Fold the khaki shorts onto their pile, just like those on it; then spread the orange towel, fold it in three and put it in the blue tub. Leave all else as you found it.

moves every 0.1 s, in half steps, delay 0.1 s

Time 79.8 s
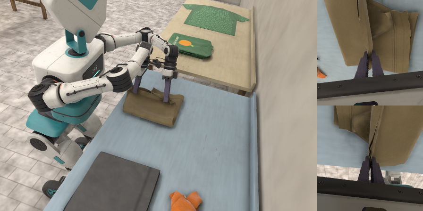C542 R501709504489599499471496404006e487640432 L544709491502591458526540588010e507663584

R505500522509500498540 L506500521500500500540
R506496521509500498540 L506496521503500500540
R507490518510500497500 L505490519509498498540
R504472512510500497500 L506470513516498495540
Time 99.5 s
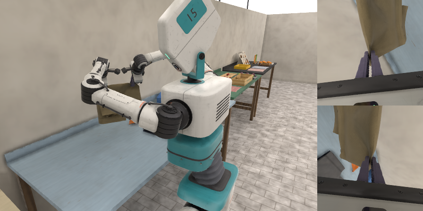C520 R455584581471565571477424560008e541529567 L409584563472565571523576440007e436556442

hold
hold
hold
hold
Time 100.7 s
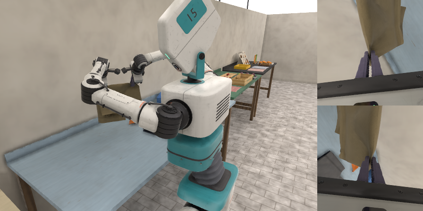C520 R455584581471565571477424560008e541529567 L409584563472565571523576440007e437556442

hold
hold
hold
hold
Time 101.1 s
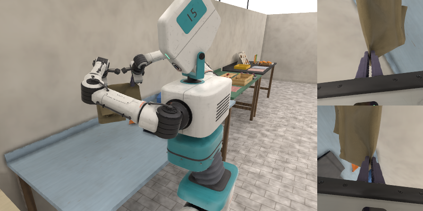C520 R455584581471565571477424560008e541529567 L409584563472565571523576440007e437556442

hold
hold
hold
hold
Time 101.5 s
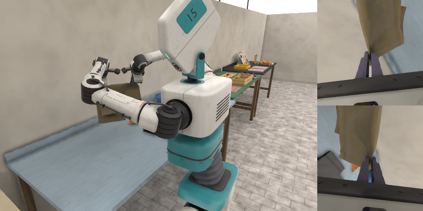C520 R455584581471565571477424560008e541529567 L409584563472565571523576440007e437556442

hold
hold
hold
hold
hold
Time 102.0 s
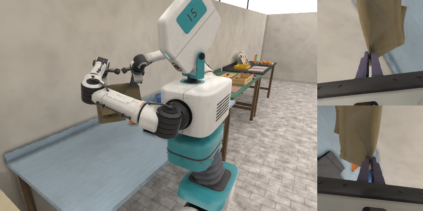C520 R455584581471565571477424560008e541529567 L409584563472565571523576440007e436556442

hold
hold
hold
hold
hold
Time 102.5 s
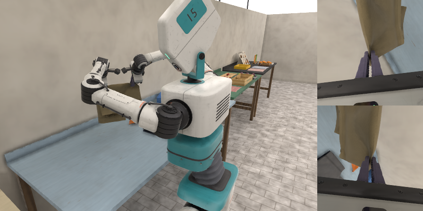C520 R455584581471565571477424560008e541529567 L409584563472565571523576440007e436556442

hold
B500500502
B499500506
R500500500503500499500 B498500513
B497500520
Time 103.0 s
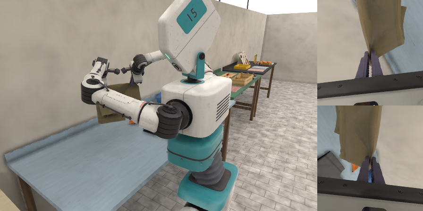C520 R453585580470564570475423559008e539529567 L407584560471565570524576440007e437556440

R499500497 L499498497 B497500527
R499498497500500500500 B496500533
B495500540
L499498497 B494500546
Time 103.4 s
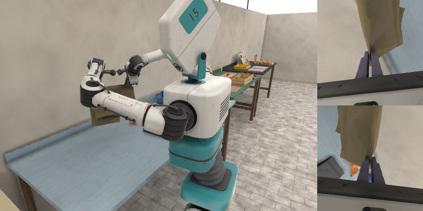C520 R443585568463564567469423557008e529529564 L398585545464565567530576443007e440556428

R499498497 B494499551
B493499556
L500500500 B492500561
B492500566
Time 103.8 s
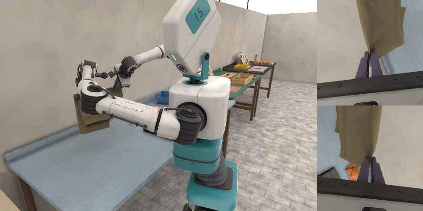C520 R427585547453564560460423551008e513529557 L388585516453565560539576449007e449556408

L500498496 B492499570
B491499574
R500500500 B490499577
B490500579
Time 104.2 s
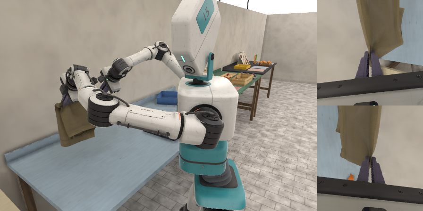C520 R413585516440564548450423540008e494529545 L382585476441564548550576459007e466556385

B490500581
B490499582
B490499583
B490499583
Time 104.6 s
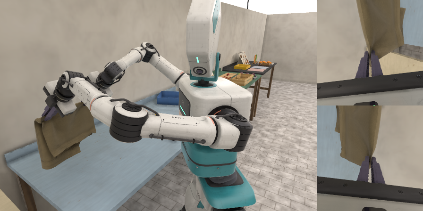C520 R406585482431564534442423528008e477529526 L384585437431564534558576471007e489557364

R501498498500498500500 B490499583
B489499582
B490499580
B490499578
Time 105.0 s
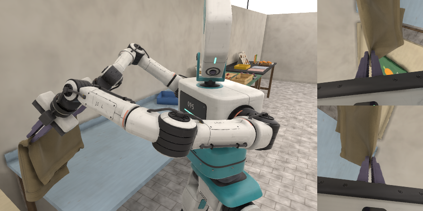C520 R409584439425564513436424511008e466529505 L400584390425564513563577488007e518557351

B491500576
R501500503 B491500573
B492500569
B492499564
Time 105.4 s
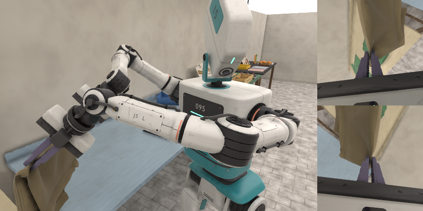C520 R418585410424564497436424498008e460529483 L419585360424564498564577501007e545557344

B492499559
B493500555
L499498502 B494500550
B495500544
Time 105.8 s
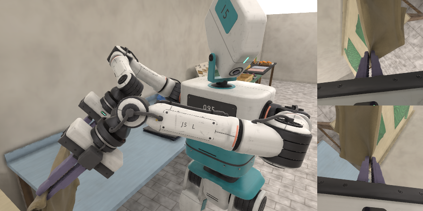C520 R431584386425564484437423486008e459529466 L441584337425564484563577513007e567556344

R499500502 B495500537
B496500531
B497500525
R499500502 L499500502 B498500518
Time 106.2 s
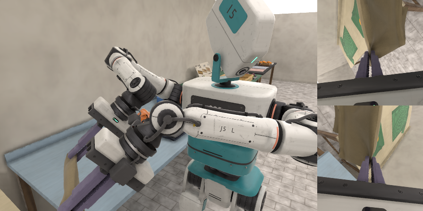C520 R441584372428564475439423479008e460529456 L457584324427564476561577520007e579556346

R498500503 B499500511
B499500504
B496500500
B489500500
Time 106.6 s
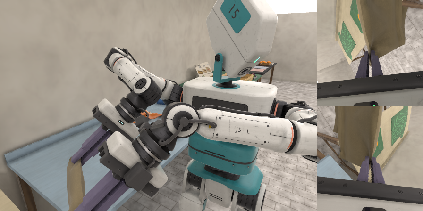C520 R443585370428564473440424478008e460529455 L460585322428565474561576521007e582556347

B480500500
B472500500
L501496503 B465500500
B459500500
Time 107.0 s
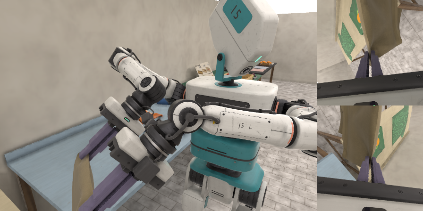C520 R448585378428564474439424478008e467529465 L465585330428565474561576521007e588556356

L502498501 B452500500
B447500500
B442500500
B438500500
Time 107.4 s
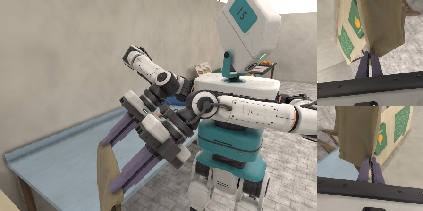C520 R461585396428564474439423478008e480529484 L478585348428565474561576521007e601556375

R500498500 B434500500
B432500500
B431499500
B430499501
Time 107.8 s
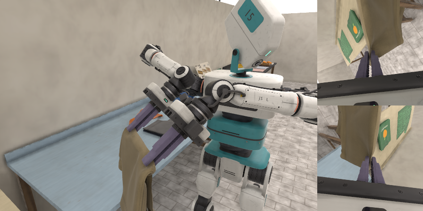C520 R478584420428564473440423478008e497529508 L494584372428564474561576521007e618556399

R499500502500502500500 B430500501
B432501500
B434500500
B437500500
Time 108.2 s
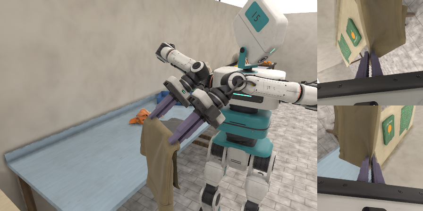C520 R495584445428564474439423479008e514529532 L512584397428564474561577521007e636556424

B441500500
B446500500
B451500500
B457500500
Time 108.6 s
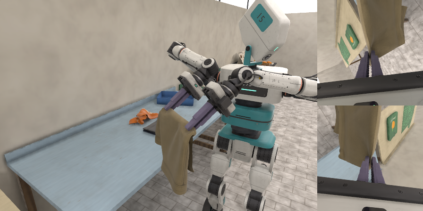C520 R510584466428564474439423479008e528529552 L527584418428564474561577521007e650556444

B464500500
B471500500
B478500500
B486500500
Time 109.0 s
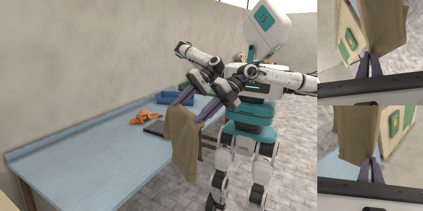C520 R519584479428564474439423479008e536529564 L536584431428564474561576521007e658556455

hold
B499500496
B500500487
B498500477
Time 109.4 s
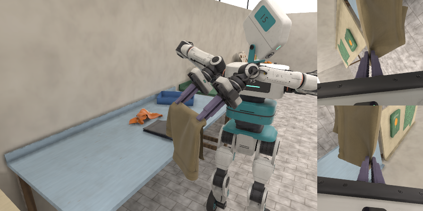C520 R519585481428565475439424479008e537529566 L536585433428565475561576521007e657556456

L500496504 B497500468
L498498503 B496500459
R499500502 B495500451
L499500502 B494500443
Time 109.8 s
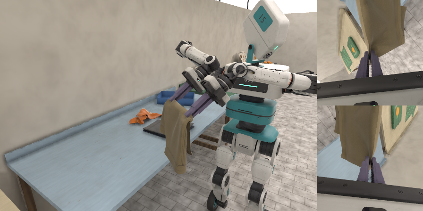C520 R510585500425564484437424487008e538529582 L520585450425565484563576513007e644556458

R500498504 L500498504 B494500437
B494501432
B494501427
B493500423
